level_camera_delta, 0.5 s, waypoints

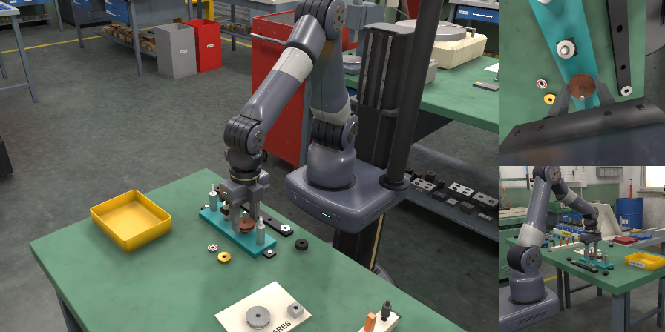R -7 608 782, 0 100 0, 74 0 67, 45. Base. Camera 1475, 0 51 86, 100 -1 0

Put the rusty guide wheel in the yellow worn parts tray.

R500486500500500500491 B500500500
